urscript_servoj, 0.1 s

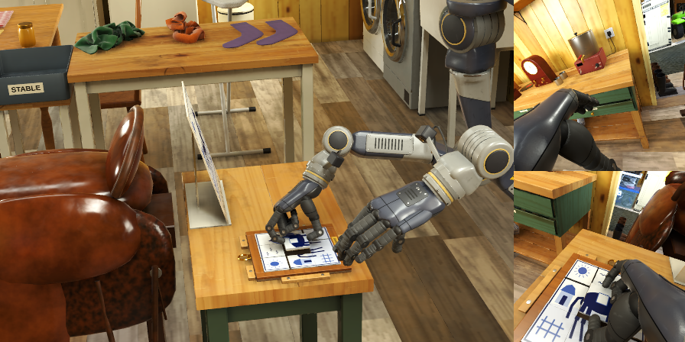R joints 77 -2 -51 96 30 -63 -10, 463 -249 25, 10 43 -90, 97 -24 0, 29, tips 16 17 107, 16 78 108, 7 45 63, -10 43 56, -22 42 51. L joints 0 15 -1 120 6 -79 15, 511 150 235, 30 -26 -92, -95 -13 -28, 96, tips 15 12 123, 21 -106 124, 4 -106 125, -13 -107 122, -28 -104 102. Torso joints 688. Base. Camera 1104 1203 931, -33 -85 -42, -93 38 -4
servoj([1.3421, -0.0284, -0.8905, 1.6760, 0.5320, -1.1057, -0.1661]) # right
rq_move(177) # right
set_thumb([0.016, 0.017, 0.107]) # right
set_index([0.016, 0.078, 0.108]) # right
set_middle([0.007, 0.045, 0.063]) # right
set_ring([-0.010, 0.043, 0.056]) # right
set_little([-0.022, 0.042, 0.051]) # right
servoj([-0.0086, 0.2654, -0.0199, 2.0880, 0.1118, -1.3867, 0.2633]) # left
rq_move(0) # left
set_thumb([0.015, 0.012, 0.123]) # left
set_index([0.021, -0.106, 0.124]) # left
set_middle([0.004, -0.106, 0.125]) # left
set_ring([-0.013, -0.107, 0.122]) # left
set_little([-0.028, -0.104, 0.102]) # left
set_torso([0.688])
set_base([0.000, 0.000, 0.0000])

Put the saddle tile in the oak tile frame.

servoj([1.3391, -0.0368, -0.8861, 1.6516, 0.5347, -1.0795, -0.1850]) # right
rq_move(217) # right
set_thumb([0.016, 0.024, 0.105]) # right
set_index([0.017, 0.070, 0.106]) # right
set_middle([0.007, 0.044, 0.064]) # right
set_ring([-0.010, 0.042, 0.056]) # right
set_base([0.000, 0.000, 0.0001])
